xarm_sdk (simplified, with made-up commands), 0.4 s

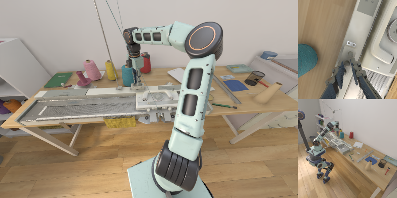R 554 -26 108, 1 -1 -100, -96 -29 -1, 20. Base. Camera -5 106 525, 64 -25 -72, -36 -93 0
arm.set_servo_cartesian([554.1, -26.3, 107.6, -179.4, -0.5, -73.0])
arm.set_gripper_position(126)
base.move(0.0, 0.0, 0.0)

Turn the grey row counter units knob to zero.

arm.set_servo_cartesian([549.1, -41.9, 118.0, -179.4, -0.5, -73.3])
arm.set_gripper_position(123)
base.move(0.1, -0.1, 0.0)
